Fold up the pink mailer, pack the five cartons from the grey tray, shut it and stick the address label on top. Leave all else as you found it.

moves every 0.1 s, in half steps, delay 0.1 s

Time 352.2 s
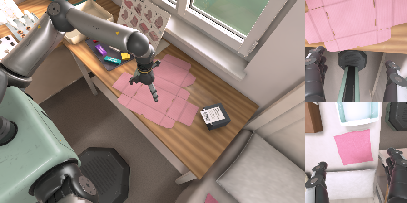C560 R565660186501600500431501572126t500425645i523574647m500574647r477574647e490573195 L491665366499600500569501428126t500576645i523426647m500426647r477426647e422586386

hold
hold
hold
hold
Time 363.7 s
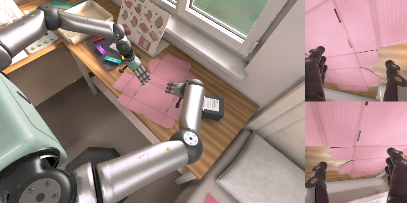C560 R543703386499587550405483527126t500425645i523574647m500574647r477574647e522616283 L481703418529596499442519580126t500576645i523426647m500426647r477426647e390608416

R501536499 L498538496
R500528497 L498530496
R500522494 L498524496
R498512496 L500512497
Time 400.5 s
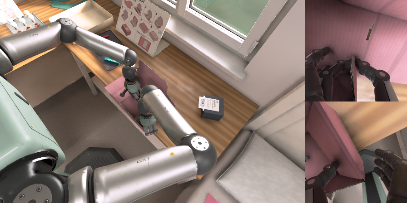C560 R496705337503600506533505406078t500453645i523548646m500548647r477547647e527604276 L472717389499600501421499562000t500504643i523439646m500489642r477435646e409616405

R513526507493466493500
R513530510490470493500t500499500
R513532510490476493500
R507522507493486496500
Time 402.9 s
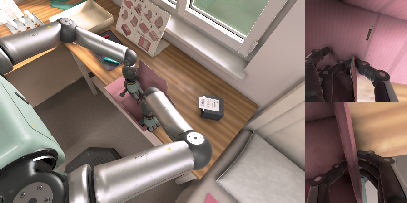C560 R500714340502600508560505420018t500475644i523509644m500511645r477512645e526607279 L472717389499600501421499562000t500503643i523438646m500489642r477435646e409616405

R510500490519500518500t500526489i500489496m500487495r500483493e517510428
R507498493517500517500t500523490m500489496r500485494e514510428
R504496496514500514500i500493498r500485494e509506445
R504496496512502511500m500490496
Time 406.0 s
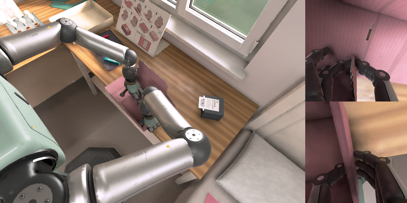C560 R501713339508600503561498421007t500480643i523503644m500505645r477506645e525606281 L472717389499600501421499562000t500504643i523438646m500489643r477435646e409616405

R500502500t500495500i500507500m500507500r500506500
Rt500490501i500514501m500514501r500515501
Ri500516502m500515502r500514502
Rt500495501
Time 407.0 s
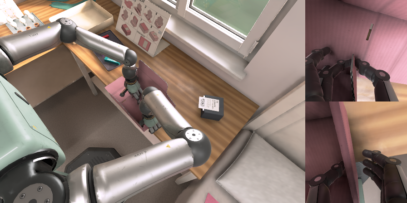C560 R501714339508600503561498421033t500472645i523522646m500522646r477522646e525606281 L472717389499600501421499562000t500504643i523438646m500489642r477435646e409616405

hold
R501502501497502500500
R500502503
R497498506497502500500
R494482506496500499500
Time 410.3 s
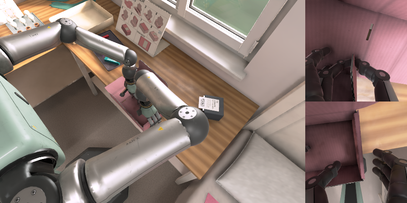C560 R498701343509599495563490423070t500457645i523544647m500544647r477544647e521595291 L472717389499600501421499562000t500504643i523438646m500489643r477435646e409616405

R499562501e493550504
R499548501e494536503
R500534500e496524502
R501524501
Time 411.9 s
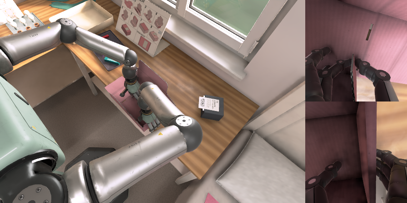C560 R498717344506600499564495423067t500459644i523543647m500544647r477543647e521606290 L472717389499600501421498562000t500505644i523438646m500488643r477436646e409616405

Rt500487502 L496486499t500501500i500498501r500497500
Rt500487502 L500448500t500506500i500495501m500494501r500495500e509452505
Rt500486502 L496404502t500516500i500493500m500484502r500493500e505416515
L483392503500514500500t500526499i500493500m500476503e485414524
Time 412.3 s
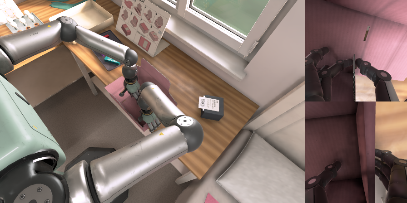C560 R498716344506600499564496424068t500458645i523543647m500544647r477543647e521605290 L471712389497600504422495562004t500508644i523434646m500486643r477431646e410611406

Rt500486501 L468414508500534500500t500533498i500494500m500477502
Rt500486501 L458448512501550499500t500527500m500481502r500500501
L454480514500562497500t500520501m500487501
L451498514500568497500t500513501m500492500
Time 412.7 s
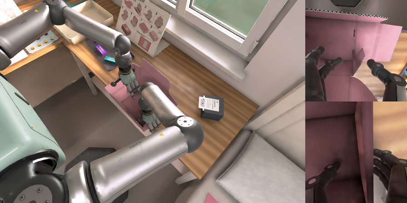C560 R498716344506600499564496424069t500457645i523543647m500544647r477543647e521605290 L465694390499600505437495578060t500537644i523426646m500460646r477425646e403597411

Rt500485500 L451502514501568496500t500507501
L449502512501568496500
L449500512498568496500t500502500e435484521
L448500514498570496500
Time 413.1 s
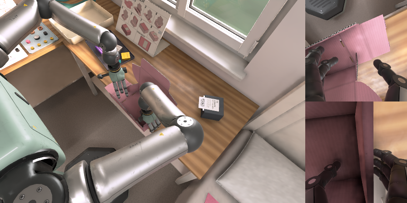C560 R498716344506600499564496424069t500457645i523543647m500544647r477543647e521605290 L454693392505600505483496598079t500549645i523425646m500453647r477426647e390595417

L451502514501568496500
Rt500486501 L451504514501568496500
L452502515501568496500i500501501
L451500514500568497500i500502501
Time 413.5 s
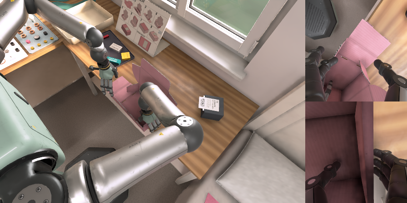C560 R498716344506600499564495424069t500456645i523543647m500544647r477543647e521605290 L445693394509600502528496596079t500549645i523425646m500452647r477426647e375592420

L451500514500570497500
Rt500486501 L465502511500550497500i500503500
L485502505500524497500i500503500r500501500
Li500503500r500502500
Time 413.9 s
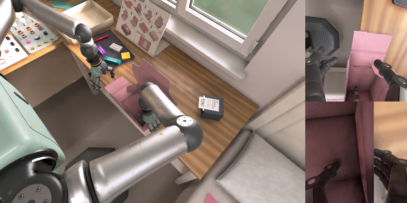C560 R498716344506600499564495424069t500457645i523543647m500544647r477543647e521605290 L434693397511599497570494571079t500549645i523427647m500452647r477426647e362592421

Li500502500r500502500
Li500502500r500502500
Li500502500r500502500
Li500503500r500503500
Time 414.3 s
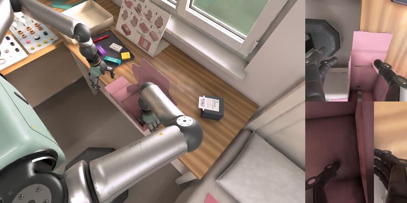C560 R498716344506600499564496424069t500457645i523543647m500544647r477543647e521605290 L433693397512599496574494567080t500549645i523432647m500452647r477429647e361592421

L500504500t500508500i500500499m500498500r500501500
L503524500500500503500t500505500i500502500r500503500e520504500
L507550501497500506500t500503500i500505500m500499500r500506500
Rt500486501 L510562501497500506500i500509500r500509500
L513562498496500504500i500511500r500510500
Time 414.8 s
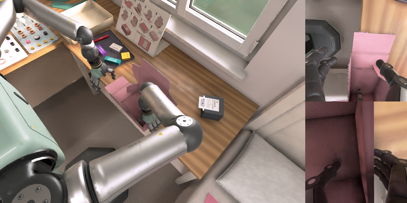C560 R498716344506600499564495424069t500457645i523543647m500544647r477543647e521605290 L434698397510599495574495567086t500554645i523435647m500451647r477434647e365593421

L528542497497500503500i500511500r500510500
L548522496t500504500i500504500r500511500
L562508499t500505500i500504500r500504500
Rt500486500 L565504501i500504500r500504500
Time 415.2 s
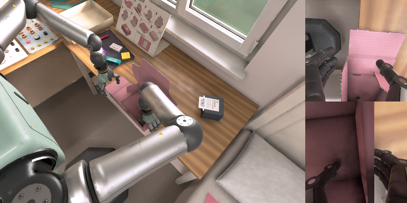C560 R498716344506600499564495424069t500457645i523543647m500544647r477543647e521605290 L439707396508599493574499567086t500554645i523447647m500451647r477445647e374599420

L564500500t500497500i500501500m500502500r500500499
L562498493t500485500i500505500m500508500r500506500e562500485
Rt500487501 L559498479500504500500t500474499i500510500m500513500r500512500e558498483
L554500466500508500500t500473498i500512500m500513499r500514500e558504480
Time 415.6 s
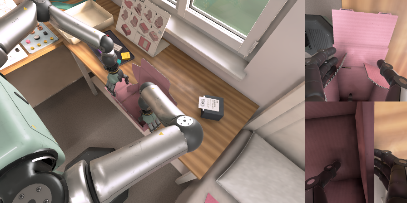C560 R498717344506600499564495424069t500457644i523543647m500544647r477543647e521605290 L454708396507600493574499567083t500554645i523450647m500453647r477448646e387600418

L549500458500510500500t500505500i500498500m500493500r500499500e556504479
L549500455500512500500t500514500r500495500
L546500455499514499500t500519500r500492500
L542500457499516499500t500514499r500494500
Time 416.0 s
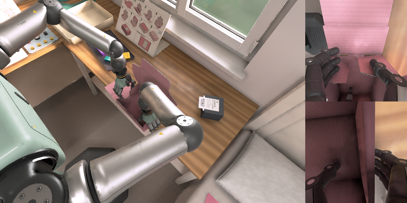C560 R498717344506600499564495424069t500457644i523543647m500544647r477543647e521606290 L463708389507600493578499562064t500539645i523456647m500458647r477455647e399600413

L536500462501514499500t500510499
Rt500487502 L529502470501512499500t500507499
L515502484r500498499
Rt500487502 L500500500t500502499
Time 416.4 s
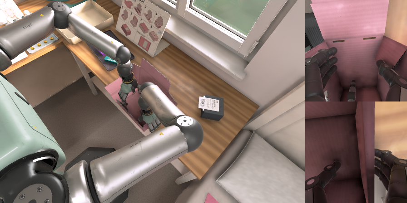C560 R498717344506600499564495424069t500457644i523543647m500544647r477543647e521605290 L472708380507599492585498552087t500555645i523451647m500451647r477449647e408601409

L472500529500492500500t500500499r500499499
L443500559500482500500t500499500
L427498574501478496500t500498500r500500499
L422494572504482487500r500501500e392488543
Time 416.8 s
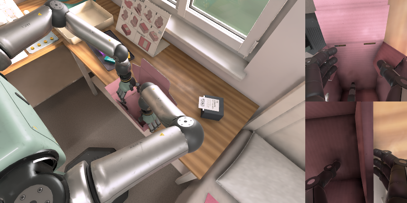C560 R498717344506600499564496424069t500456644i523543647m500544647r477543647e521605290 L469708383507600493583498555087t500556644i523451647m500451647r477449646e401601412

L421490565508486480500t500496501
L423488554514490474500r500501501
Rt500487502 L430494533518496473500
L439502511519498471500
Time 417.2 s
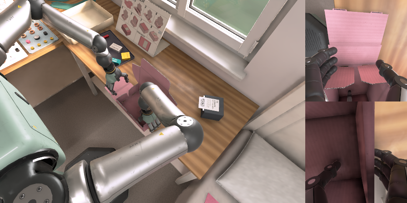C560 R498716344506600499564496424069t500457644i523543647m500544647r477543647e521605290 L451706399521598501574483565084t500553645i523451647m500451647r477450646e375599420

L443508496522500471500t500499500r500501500
L447508488522500471500
L449510484522500471500
L449512484523500473500
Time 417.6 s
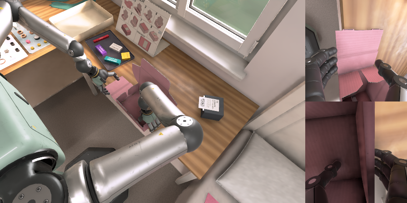C560 R498716344506600499564496424068t500458645i523543647m500544647r477543647e521605290 L439706399541590515568458561083t500551645i523451647m500451647r477451647e351603420

Rt500486501 L450512485522502474500
L456510488519502477500e420540465
L465506494517500483500e444536471
L482502502
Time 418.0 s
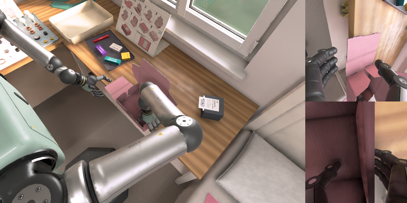C560 R498716344506600499564496424068t500458645i523543647m500544647r477543647e521605290 L429708395557577528558438552083t500551645i523451647m500451647r477451646e331610413

Rt500486500
L504502501500500497500
hold
hold
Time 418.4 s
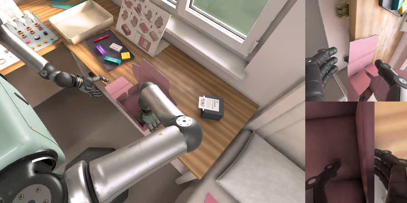C560 R498716344506600499564495424069t500457645i523543647m500544647r477543647e521606290 L426708396560574531555434550083t500551645i523451647m500451647r477451646e328613411

hold
L513528512508498494500t500499500m500501500r500501500e518534498
L523554528515496490500t500495500i500502500m500503500r500503500e534562496
L529550533513498493500t500499500i500501500m500501500r500501500e537550499
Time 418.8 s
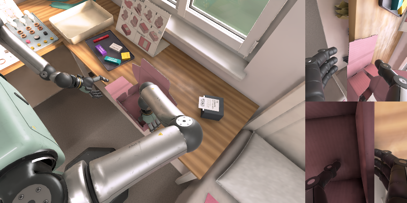C560 R498717344506600499564495423069t500457644i523543647m500544647r477543647e521606290 L427710397561572533554431549083t500551645i523451647m500451647r477451646e329615411

L533524535508502494500t500497500i500501500m500502500r500502500e528520505
L532508530t500501500m500499500r500499500
L526498525
L510472515497490500500m500499500
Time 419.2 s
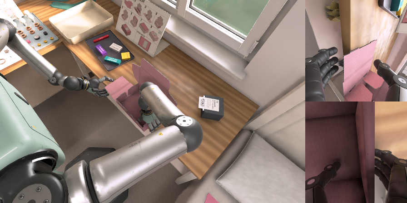C560 R498717344506600499564495424069t500457644i523543647m500544647r477543647e521606290 L434717404565566538551426544079t500549645i523452647m500453647r477452646e336622412

L497446506494478497500
Rt500487502 L496432499494474500500
L501428496494474503500r500501500
L510432487494478503500
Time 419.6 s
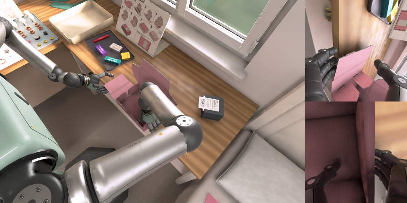C560 R498717344506600499564495424069t500457644i523543647m500544647r477543647e521606290 L434710406561567542545427551080t500549645i523452647m500452647r477451646e334619412

L518438478493484504500
L524452475493490504500r500503500
Rt500486501 L525464480496496504500r500503500
L522476480494500506500r500504500e544502515
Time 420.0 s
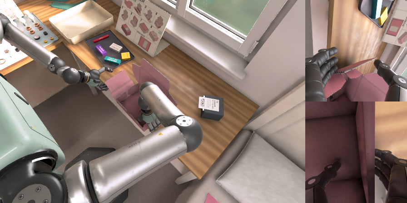C560 R498716344506600499564495424068t500457645i523543647m500544647r477543647e521606290 L437694402552571547539431560080t500549645i523452647m500452647r477450646e335615414

L522478480493500504500e555508514
L529484478489504506500e568512513
L542496471482512513500e582508515
L546508472479520519500
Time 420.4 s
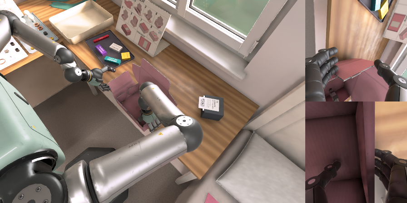C560 R498716344506600499564495424068t500457645i523543647m500544647r477543647e521606290 L442689398551574543542434563080t500550645i523452647m500452647r477452646e346616416

L542516476481524520500r500501501
L534522482481524520500
L529524487482524519500r500499501
L528524491483526517500
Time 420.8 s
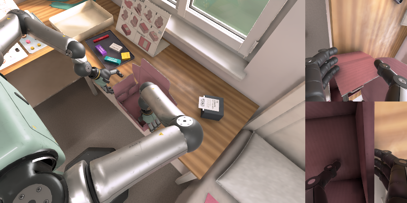C560 R498716344506600499564496424069t500457645i523543647m500544647r477543647e521605290 L450692392545586524561450562080t500550645i523452647m500452647r477455647e358616418

L528524491483528517500r500498500
L521520492485522513500
L510510496r500498499
Lr500498499
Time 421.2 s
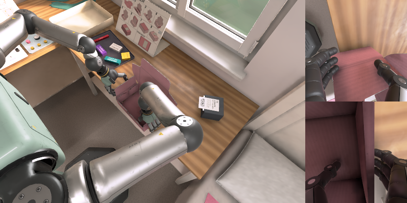C560 R498716344506600499564496424069t500457645i523543647m500544647r477543647e521605290 L455697390537593506577466554080t500550645i523452647m500452647r477454647e364616418

hold
Lr500498500
Lr500498500
L500500497
L495496487496498502500
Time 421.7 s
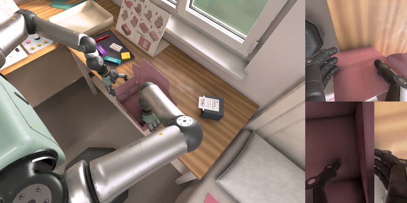C560 R498716344506600499564496424069t500457645i523543647m500544647r477543647e521605290 L456697390537593505577466554080t500550645i523452647m500452647r477452647e364616418

L490492476492498503500
L489488471492498503500
L489488471490496502500r500499500
L491496469492486500500r500501500
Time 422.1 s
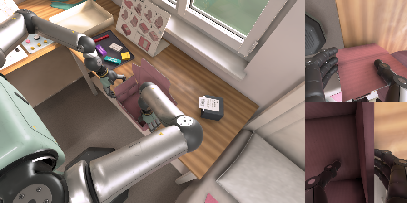C560 R498716344506600499564496424069t500457645i523543647m500544647r477543647e521605290 L454696386536593502577469556080t500550645i523452647m500452647r477451646e364616418

L491506469492478500500
Rt500487501 L495512468493480504500
L502510469495488511500
L508506477496506518500
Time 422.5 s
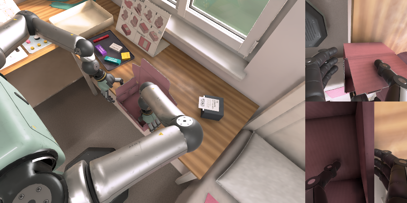C560 R498716344506600499564495423069t500457645i523543647m500544647r477543647e521606290 L451696379535594500569474567081t500550645i523452647m500452647r477452646e366617418

L508502486498522523500t500499500e564474500
L507502493499530521500e559460502
L506502497502534518500t500496501e555458500
L504504498503536514500e547462498
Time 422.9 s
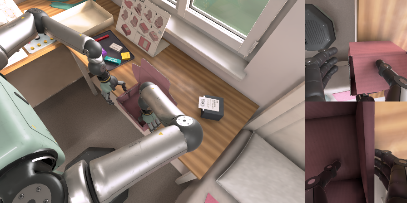C560 R498716344506600499564495424069t500457644i523543647m500544647r477543647e521605290 L452696376521598496579485560083t500553645i523452647m500452647r477452646e378613418

L503504500505538513500t500495501e541460498
L503506503506540508500t500495500e532462498
L503508503506540506500t500495500
L504510504506540506500
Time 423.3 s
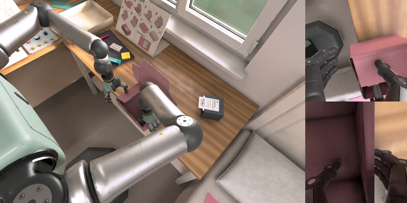C560 R498716344506600499564496424069t500457644i523543647m500544647r477543647e521606290 L452697376513599496591490541081t500551645i523452647m500452647r477452646e386605417

L503512506507538504500
L504512507506538503500
L506512506506538503500
L506514506506538503500t500499500
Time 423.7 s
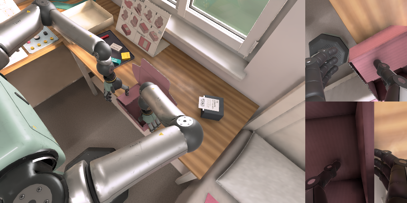C560 R498716344506600499564496423069t500457644i523543647m500544647r477543647e521606290 L453699377509600498599491510078t500548645i523452647m500452647r477452646e389603417

L507516507506538503500t500501500
Rt500488502 L509516508506538503500t500501500
L510516507506538503500
L509520508507538504500t500501500
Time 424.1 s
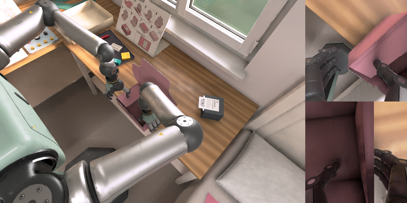C560 R498716344506600499564496423069t500457644i523543647m500544647r477543647e521606290 L455701378508600500598492482078t500548645i523452647m500452647r477452646e393603416

L509522508506538506500t500502500e525494491
L510524510506536506500
L510526513506536506500
Rt500488501 L509528514506536506500
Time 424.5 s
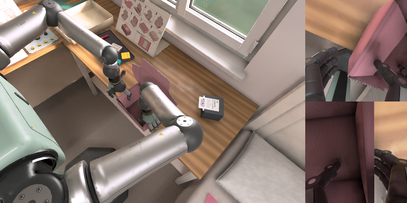C560 R498716344506600499564496423069t500457645i523543647m500544647r477543647e521605290 L457705380506600502590496456080t500549645i523452647m500452647r477452646e397602414

L509528514507534507500
L512530511507528507500
L512530511509522508500t500500501
L507520507506512506500
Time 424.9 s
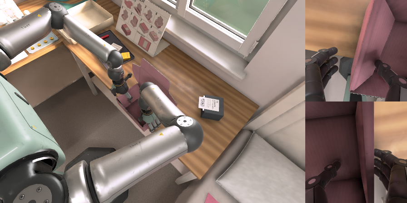C560 R498716344506600499564496423069t500457645i523543647m500544647r477543647e521605290 L459710382502600505576502435081t500550645i523452647m500452647r477452646e403604411

hold
L500502503
Lt500498500
hold
